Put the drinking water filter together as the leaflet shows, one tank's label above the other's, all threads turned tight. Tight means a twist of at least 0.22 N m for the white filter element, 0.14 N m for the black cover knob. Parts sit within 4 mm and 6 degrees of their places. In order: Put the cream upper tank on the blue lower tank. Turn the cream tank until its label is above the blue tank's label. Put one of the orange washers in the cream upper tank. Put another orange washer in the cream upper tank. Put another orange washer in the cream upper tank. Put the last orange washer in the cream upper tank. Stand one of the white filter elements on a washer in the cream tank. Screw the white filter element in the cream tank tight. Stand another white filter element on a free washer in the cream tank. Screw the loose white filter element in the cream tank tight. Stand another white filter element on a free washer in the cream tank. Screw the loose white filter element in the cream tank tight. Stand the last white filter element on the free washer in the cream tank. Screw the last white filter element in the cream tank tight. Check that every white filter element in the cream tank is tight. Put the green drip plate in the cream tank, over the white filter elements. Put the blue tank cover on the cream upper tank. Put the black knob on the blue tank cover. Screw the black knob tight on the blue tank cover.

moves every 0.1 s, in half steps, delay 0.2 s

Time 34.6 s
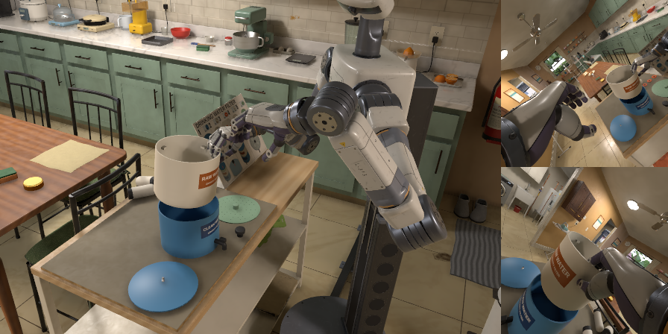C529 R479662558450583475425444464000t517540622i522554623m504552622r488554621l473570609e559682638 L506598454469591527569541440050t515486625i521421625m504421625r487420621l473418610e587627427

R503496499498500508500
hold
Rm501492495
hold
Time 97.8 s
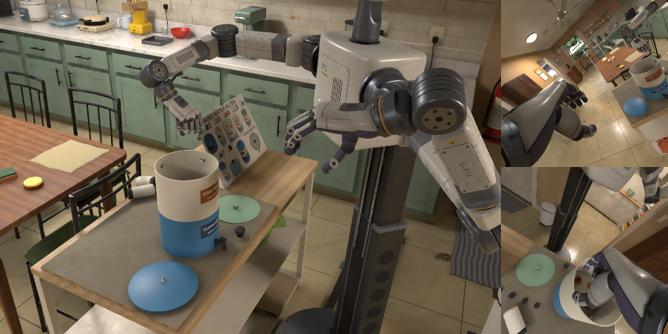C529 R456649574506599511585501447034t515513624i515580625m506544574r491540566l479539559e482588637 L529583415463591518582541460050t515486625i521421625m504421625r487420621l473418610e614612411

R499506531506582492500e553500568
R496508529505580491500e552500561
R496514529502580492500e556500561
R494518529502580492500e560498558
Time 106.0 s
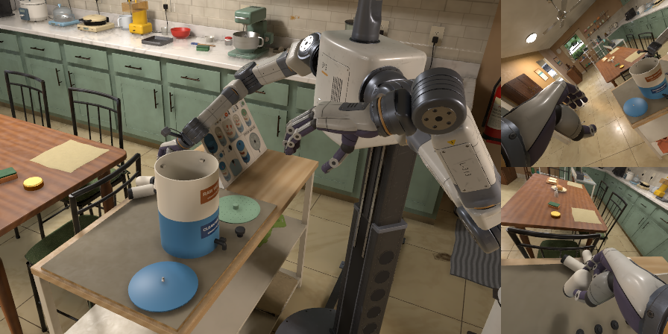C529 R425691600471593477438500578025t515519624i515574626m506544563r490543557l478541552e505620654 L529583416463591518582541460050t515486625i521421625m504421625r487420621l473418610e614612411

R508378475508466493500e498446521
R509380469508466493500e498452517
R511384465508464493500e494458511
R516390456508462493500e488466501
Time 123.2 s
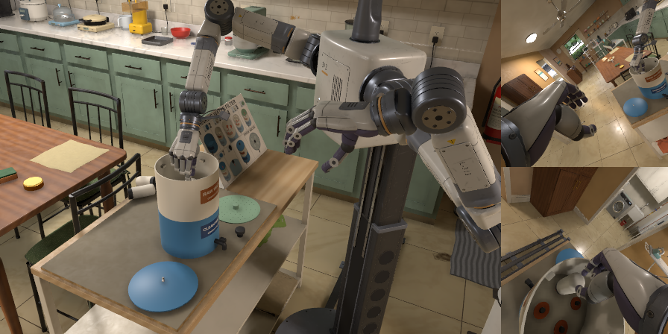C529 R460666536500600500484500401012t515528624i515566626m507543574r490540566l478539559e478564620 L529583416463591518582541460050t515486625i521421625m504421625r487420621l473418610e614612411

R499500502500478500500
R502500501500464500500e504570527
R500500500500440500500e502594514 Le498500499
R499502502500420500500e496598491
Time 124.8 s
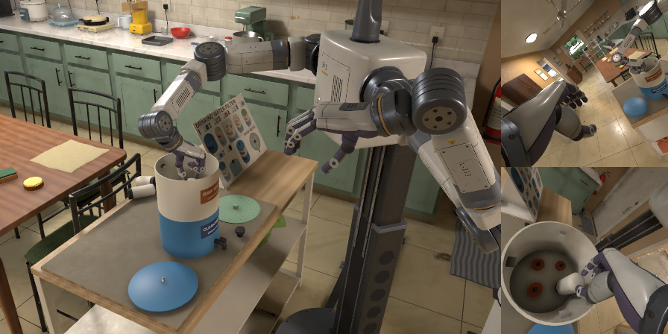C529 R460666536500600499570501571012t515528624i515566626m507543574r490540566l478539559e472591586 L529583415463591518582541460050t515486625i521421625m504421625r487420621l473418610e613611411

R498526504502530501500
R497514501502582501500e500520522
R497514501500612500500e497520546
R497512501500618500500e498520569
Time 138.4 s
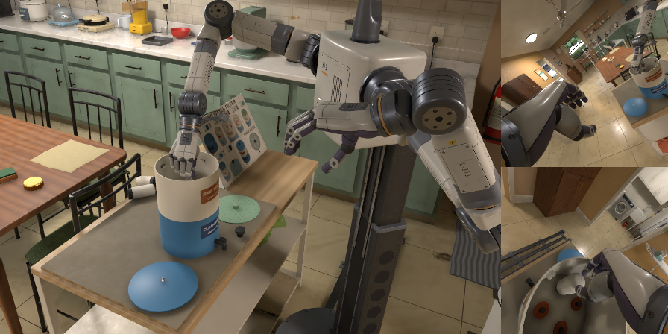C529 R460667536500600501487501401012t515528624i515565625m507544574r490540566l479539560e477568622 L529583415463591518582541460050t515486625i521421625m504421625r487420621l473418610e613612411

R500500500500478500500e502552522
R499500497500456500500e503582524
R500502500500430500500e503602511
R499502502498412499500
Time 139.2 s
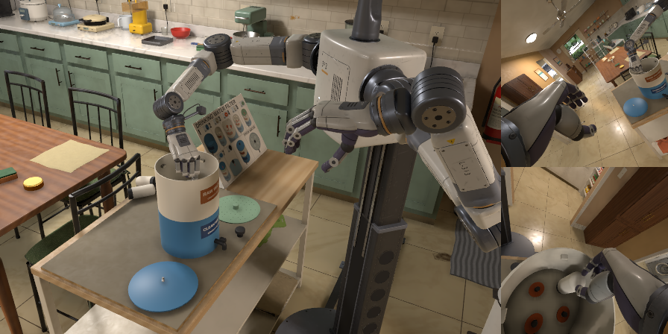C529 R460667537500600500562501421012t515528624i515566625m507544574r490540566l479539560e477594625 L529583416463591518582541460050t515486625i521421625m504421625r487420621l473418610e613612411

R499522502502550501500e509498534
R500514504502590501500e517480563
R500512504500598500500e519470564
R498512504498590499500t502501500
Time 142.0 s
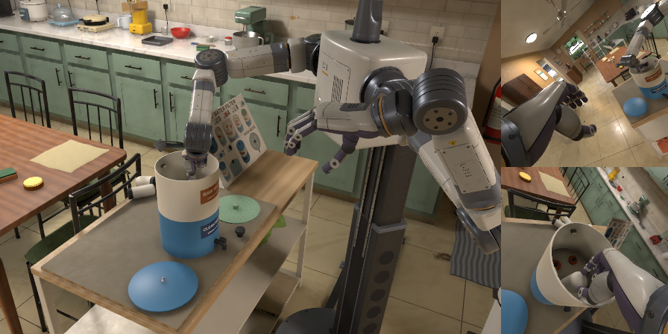C529 R460670536501600500477500597012t511528624i516566626m507544566r490542559l479541553e473598589 L529583415463591518582541460050t515486625i521421625m504421625r487420621l473418610e613612411

Rt503503499i500497499m500500501r500500501
Rt499500500i500501500m500501500r500501500l501500500
Rt499497500i500502500m500501499r500501499l500500499
Ri500502500
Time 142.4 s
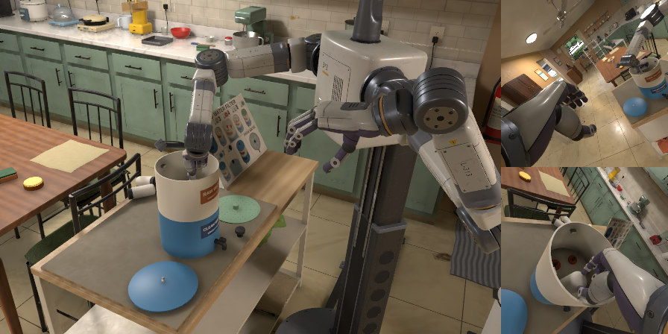C529 R460670536501600500477500597013t512528624i516567625m507544566r490542559l478541554e473598589 L529583416463591518582541460050t515486625i521421625m504421625r487420621l473418610e613612411

R498494499e498488499
R498470499e496464500
R498448499t501500500e494440499
R500438500t502498500i500502500m500499504r500500502l500500502e495422493
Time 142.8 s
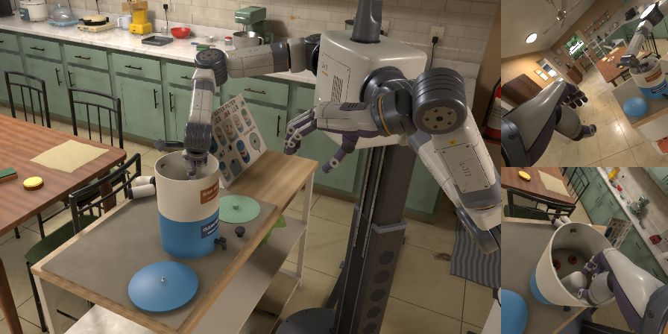C529 R460668536501600500477500597017t511525624i516569625m507545565r490543558l478541553e472596589 L529583416463591518582541460050t515486625i521421625m504421625r487420621l473418610e613612411

R491448509499502502500t503486500i500514500m500499505r500498506e498426499
R474468525497506501500t503486501m500500506l501498504e500440513
R450482548498512499500i499511500m500499505r500500503e499462536
R426482569496516498500t501495500i499504500r500500502l500500503e500474556
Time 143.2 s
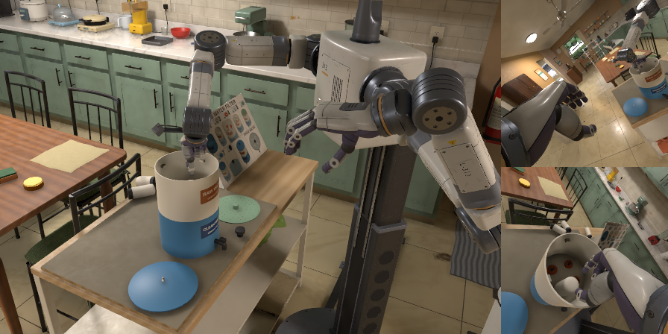C529 R458658538500600499479501598032t514515624i516579625m507544570r490541563l478540555e472581589 L529583415463591518582541460050t515486625i521421625m504421625r487420621l473418610e613612411

R412480587494518499500l500500502e501482568
R407480596494518499500
R408480599496518500500r500499501l500500501
R412484601496518500500l500500501
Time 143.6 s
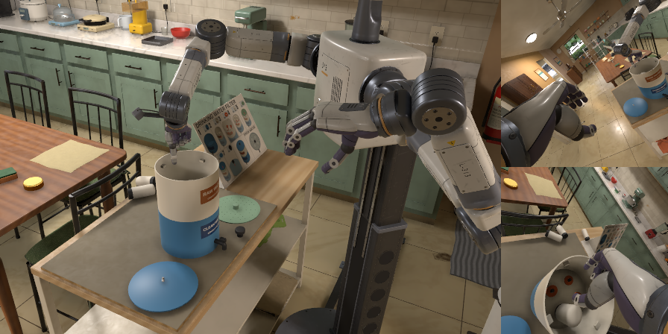C529 R441654554501600495491505599038t515510624i515583625m507543574r490541565l478539558e472577602 L529583416463591518582541460050t515486625i521421625m504421625r487420621l473418610e613612411

R415488602497518501500
R418494606497516501500e508502545
R424500611496516503500e509502543
R430504617495516502500e508506540
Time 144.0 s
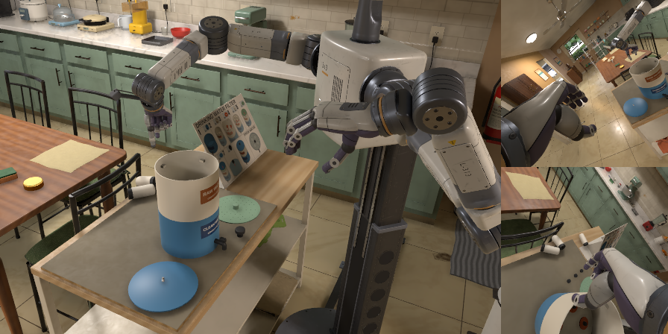C529 R426651573501600493502507600038t515510624i515583625m507543574r490540566l478539559e473578611 L529583416463591518582541460050t515486625i521421625m504421625r487420621l473418610e613612411

R441512622495516502500e508514540
R455518625495518502500e509522543
R467524627495522502500
R476522625494528503500
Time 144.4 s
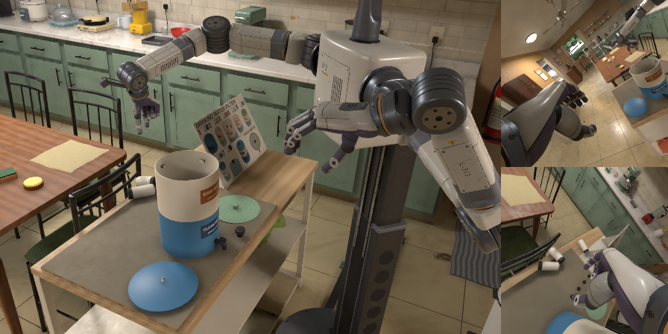C529 R412653597499599489513511599038t515510624i515583625m507543574r490540566l478539559e475579620 L529583416463591518582541460050t515486625i521421625m504421625r487420621l473418610e613612411

R480520620494534503500
R482512608491538504500
R485506589491536504500
R486502565493528505500
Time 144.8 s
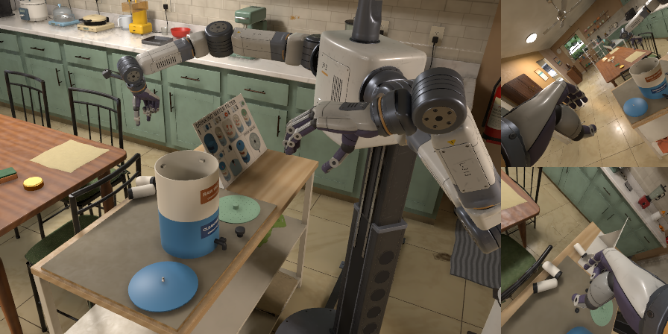C529 R406657624494599484536517592038t515510624i515583625m507543574r490540566l478539559e478586629 L529583416463591518582541460050t515486625i521421625m504421625r487420621l473418610e613612411

R492498537496518503500
hold
R499500502
hold
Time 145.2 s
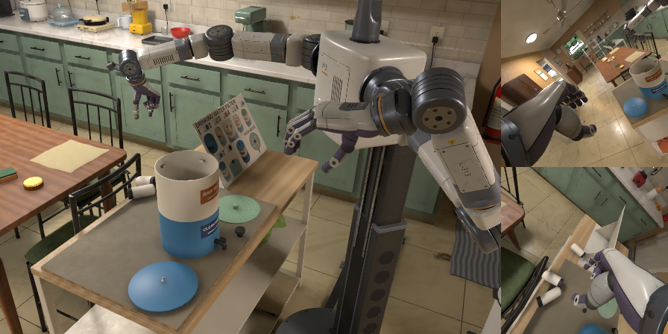C529 R404657634490598481549521585038t515510624i515583625m507543574r490540566l478539559e478588629 L529583416463591518582541460050t515486625i521421625m504421625r487420621l473418610e613612411

hold
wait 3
R498500499
hold
hold
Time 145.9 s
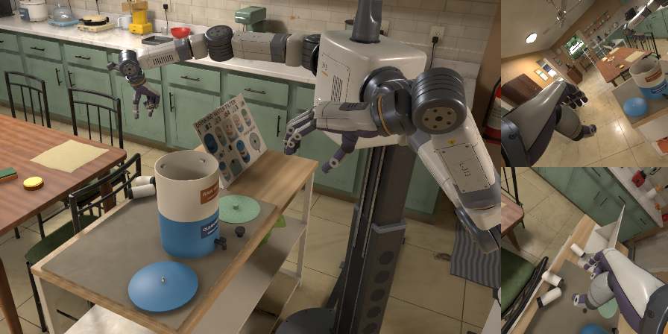C529 R404658634490598482549521585038t515510624i515583625m507543574r490540566l478539559e478588628 L529583416463591518582541460050t515486625i521421625m504421625r487420621l473418610e613612411

hold
R501500503
R503500511500502500500 B500501501
R510500521 B501502504
R516500531500504500500 B504503508
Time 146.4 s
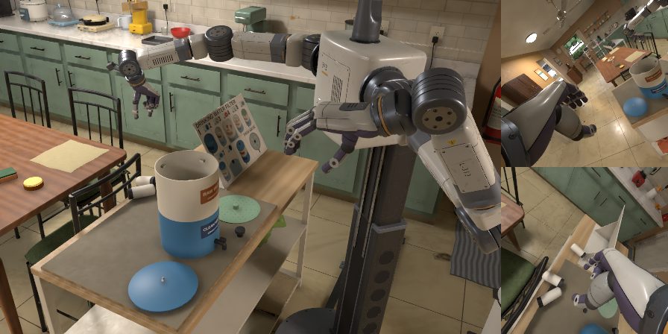C529 R404658634490598482549521585038t515510624i515583625m507543574r490540566l478539559e478588628 L529583416463591518582541460050t515486625i521421625m504421625r487420621l473418610e613612411

R522500541500504500500 B505505511
R525500551500506500500e522486548 B506507513
R531498561500508500500 B508507515
R539500572500508500500 B509508518
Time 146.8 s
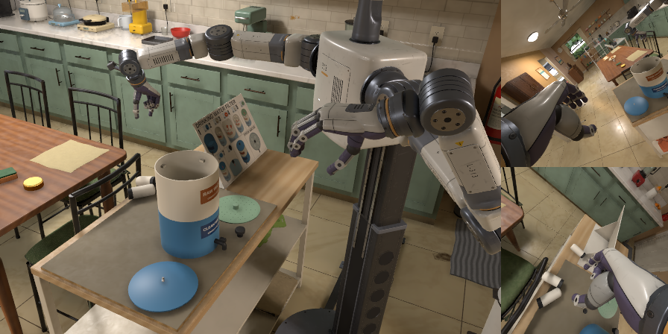C529 R404658634490598482549521585038t515510624i515583625m507543574r490540566l478539559e478588629 L531583413463591517583541462050t515486625i521421625m504421625r487420621l473418610e615612410

R543502579500508500500 B509509520
R546500585500510500500 B510509521
R549498588500510500500 B511509522
R549500588500510500500 B511510522
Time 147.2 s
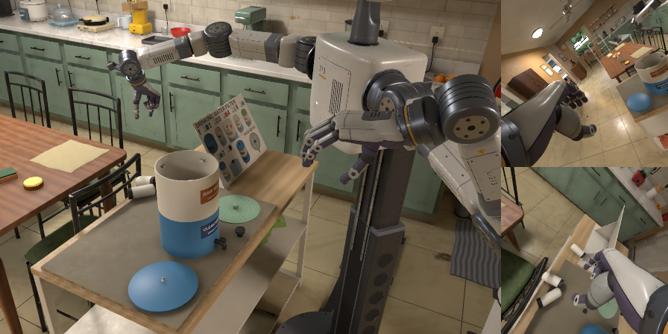C529 R405658634489598482549521585038t515510624i515583625m507543574r490540566l478539559e477585631 L536583404462591515585541467050t515486625i521421625m504421625r487420621l473418610e622612406

R550500589500510500500 B512510523
R551500588500510500500e548496554 B512509523
R550500587500510500500e547494552 B511509522
R549500584500510500500 B511509521
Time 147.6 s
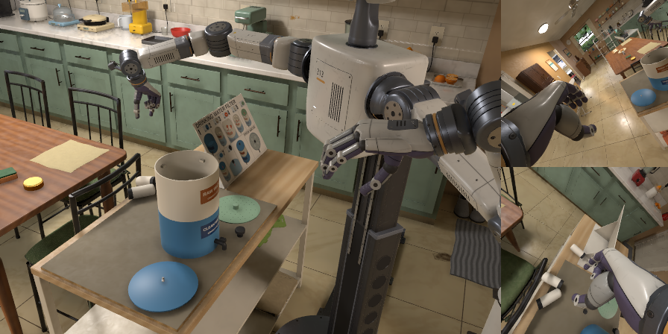C529 R405658635489598482549521584038t515510624i515583625m507543574r490540566l478539559e477585632 L542583396461591512587541472050t515486625i521421625m504421625r487420621l473418610e626612404

R547500579500508500500 B511508520
R542500571500508500500 B510506518
R537502564500506500500 B509506516
R531502557500506500500 B508505514
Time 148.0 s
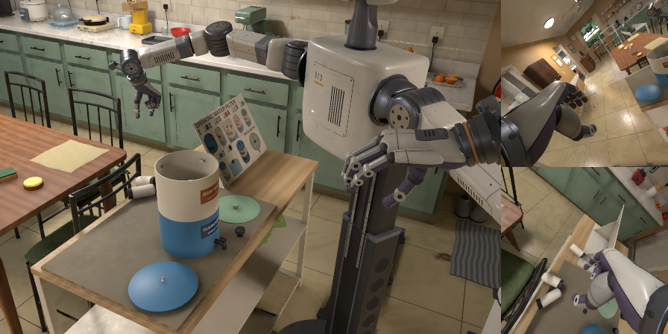C529 R405658635489598482550521584038t515510624i515583625m507543574r490540566l478539559e478585630 L549583388460591510588541477050t515486625i521421625m504421625r487420621l473418610e632612401

R529500544500506500500 B506504511
R519498533 B504503508
R514498521 B503502506
R505500512
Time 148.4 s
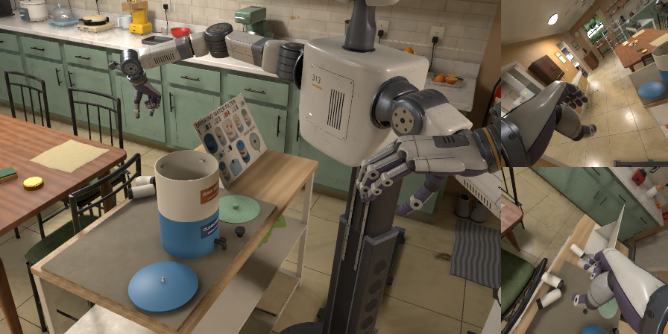C529 R405658635489598482550521584038t515510624i515583625m507543574r490540566l478539559e479586629 L552583383460591508589541481050t515486625i521421625m504421625r487420621l473418610e636612400

hold
R499502502
hold
hold
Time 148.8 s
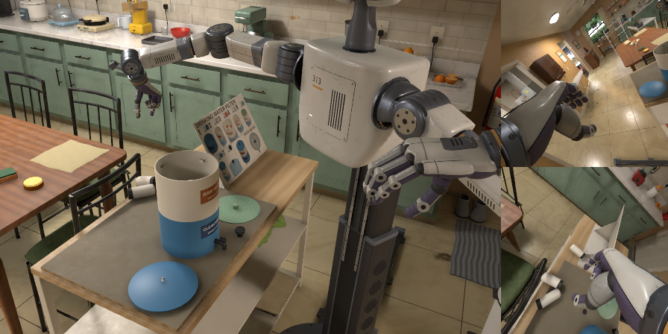C529 R405657636489598482549521584038t515510624i515583625m507543574r490540566l478539559e479586628 L554583382460591508589541482050t515486625i521421625m504421625r487420621l473418610e637612400

hold
hold
R500504500 L500504500
R500512500e500512500 L500512500e500512500
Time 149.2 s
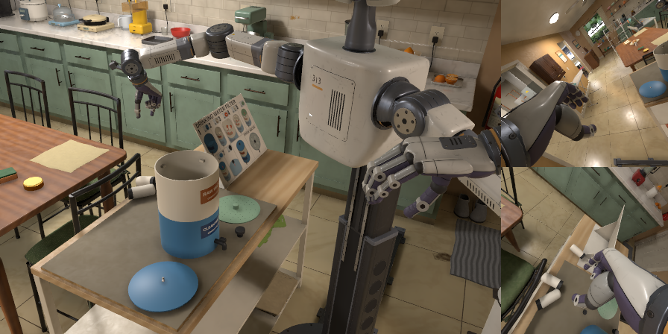C529 R406658636489598482549521584038t515510624i515583625m507543574r490540566l478539559e479586628 L554583382460591508589541482050t515486625i521421625m504421625r487420621l473418610e637612400

R500524500e500526500 L500524500e500524500
R500534500e500538500 L500534500e500536500
R500544500e498540499 L500542500e500542500
R500552500e498544499 L500552500e499552502
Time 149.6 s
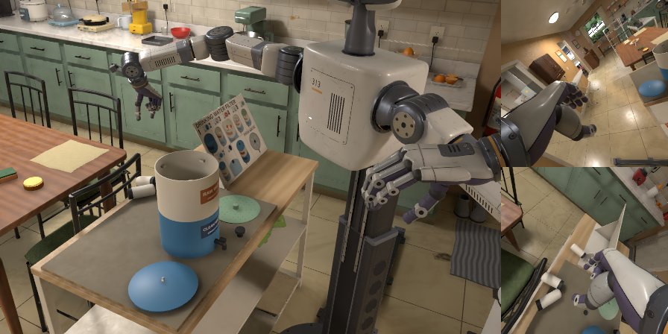C529 R406661636489598482549521584038t515510624i515583625m507543574r490540566l478539559e479588628 L554586382460591508589541482050t515486625i521421625m504421625r487420621l473418610e637614400

R498554499e498546499 L500556500e499554502
R500552500e498548499 L500552500e499552502
R500546500e500546500 L500546500e500546500
R500544500e500544500 L500544500e500542500
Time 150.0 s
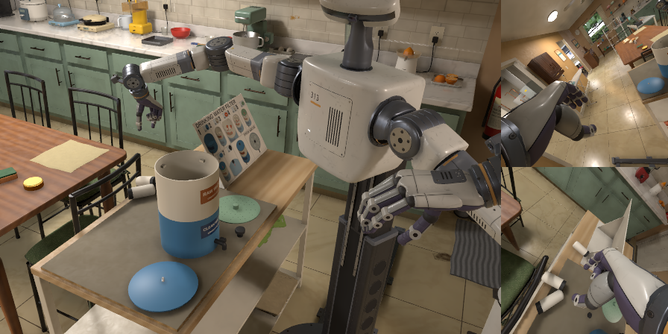C529 R405672636489598482549521584038t515510624i515583625m507543574r490540566l478539559e478597628 L554597382460591508589541482050t515486625i521421625m504421625r487420621l473418610e636624400

R500540500e500542500 L500542500e500540500
R500540500e500542500 L500540500e500540500
R500538500e502540501 L500538500e501538498
R502546501e500544500 L500544500e500544500
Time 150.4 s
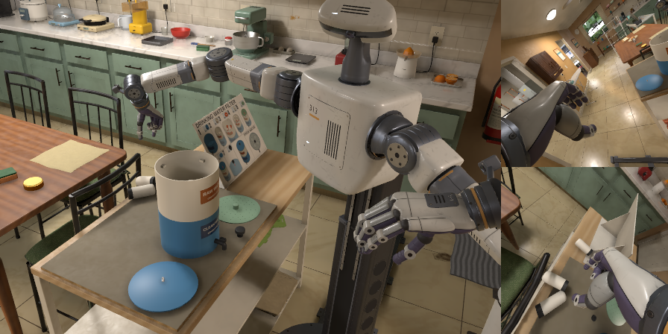C529 R405682636489598482549521584038t515510624i515583625m507543574r490540566l478539559e478608628 L554607382460591508589541482050t515486625i521421625m504421625r487420621l473418610e636636400

R500546500e500546500 L500546500e500546500
R499544502e500546500 L500544500e500544500
R500542500e500544500 L500544500e500542500
R500542500e500542500 L500542500e500542500
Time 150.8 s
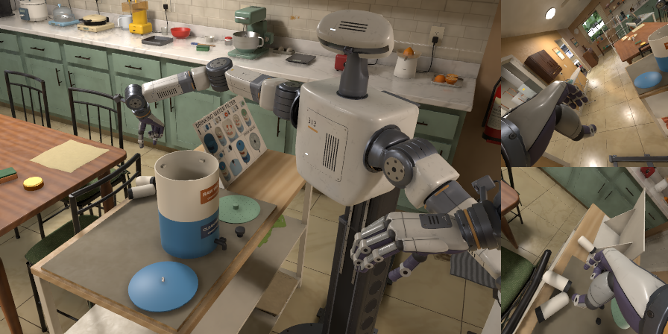C529 R406690636489598482549521584038t515510624i515583625m507543574r490540566l478539559e478615628 L554615382460591508589541482050t515486625i521421625m504421625r487420621l473418610e637643400

R500540500e500542500 L500540500e500540500
R500540500e500540500 L500540500e500540500
R500540500e500540500 L500540500e500540500
R500540500e500540500 L500540500e500540500
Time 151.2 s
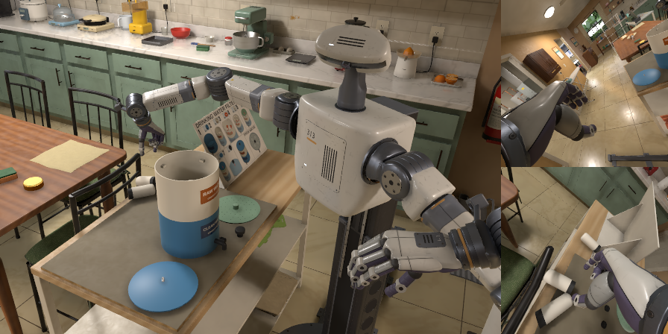C529 R405698636489598482549521584038t515510624i515583625m507543574r490540566l478539559e478624628 L554624382460591508589541482050t515486625i521421625m504421625r487420621l473418610e637651400

R500540500e500540500 L500538500e500540500
R500538500e500538500 L500538500e500538500
R500536500e500538500 L500538500e500538500
R500534500e502538501 L500534500e501534498
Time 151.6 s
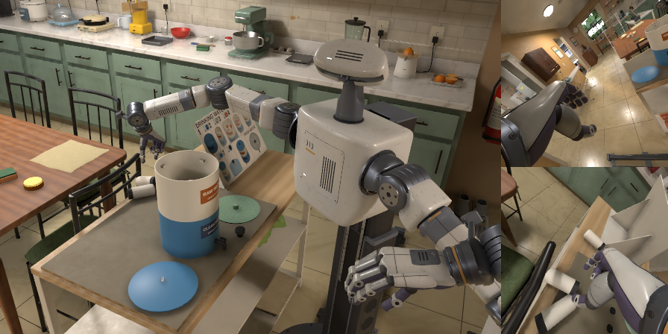C529 R405707636489598482549521584038t515510624i515583625m507543574r490540566l478539559e478634628 L554633382460591508589541482050t515486625i521421625m504421625r487420621l473418610e636661400

R500526500e504538502 L500526500e501528494
R500516500e502526501 L500516500
hold
hold
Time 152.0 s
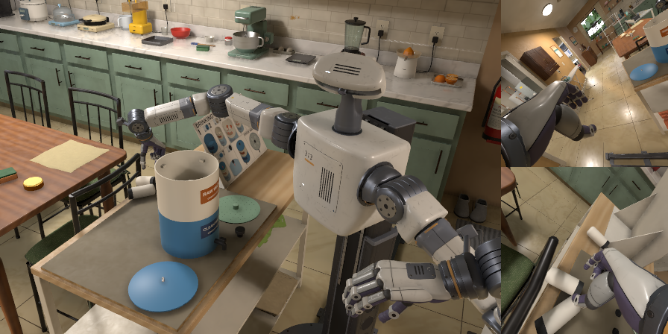C529 R405713636489598482549521584038t515510624i515583625m507543574r490540566l478539559e479640628 L554638382460591508589541482050t515486625i521421625m504421625r487420621l473418610e637666400

hold
hold
R487518502
R476536508
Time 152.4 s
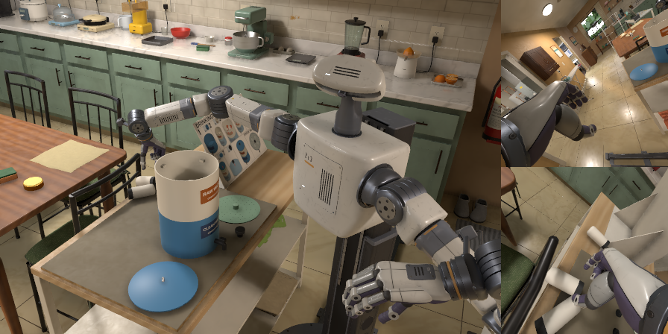C529 R405713636489598482549521584038t515510624i515583625m507543574r490540566l478539559e479641628 L554638382460591508589541482050t515486625i521421625m504421625r487420621l473418610e637667399

R466546509
R463548510
R463550510
R467548512502500501500 L500500500
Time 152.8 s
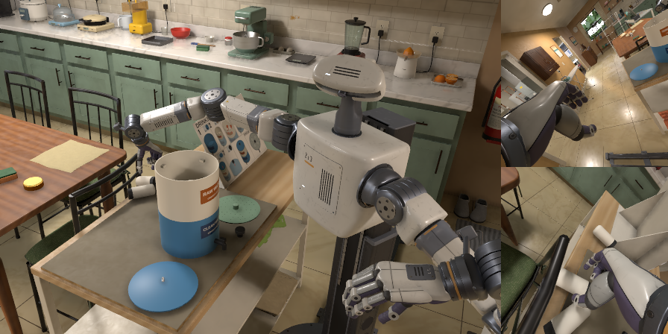C529 R400720637489598481549521584038t515510624i515583625m507543574r490540566l478539559e474642623 L554638382460591508589541482050t515486625i521421625m504421625r487420621l473418610e637667399

R476542508
R484538505
R492534503
R497528501
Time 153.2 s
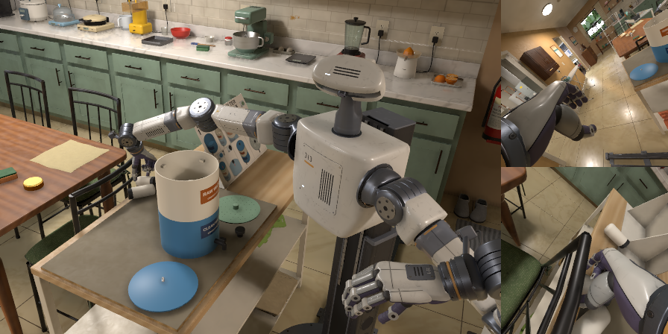C529 R394729639489598482549521584038t515510624i515583625m507543574r490540566l478539559e465648613 L554638382460591508589541482050t515486625i521421625m504421625r487420621l473418610e637667399

R502518501
hold
hold
Rt500505500i500495500m499501501
